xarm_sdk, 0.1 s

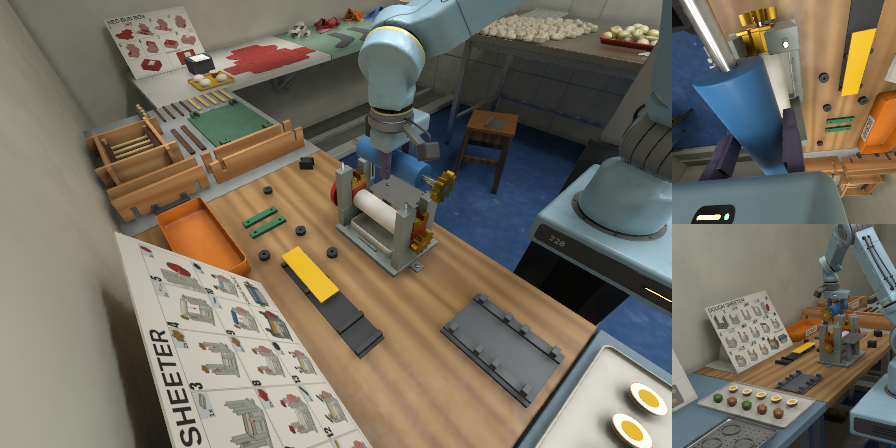R 477 -291 221, 0 0 -100, 100 3 0, 43. Base. Camera 816 19 539, -41 -59 -70, -78 62 -6
arm.set_servo_cartesian([477.2, -291.0, 221.1, -179.9, -0.1, 92.0])
arm.set_gripper_position(510)
base.move(0.0, 0.0, 0.0)

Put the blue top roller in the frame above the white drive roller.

arm.set_servo_cartesian([478.3, -306.2, 206.0, -179.9, -0.1, 90.4])
arm.set_gripper_position(399)
base.move(0.0, -0.1, 0.0)
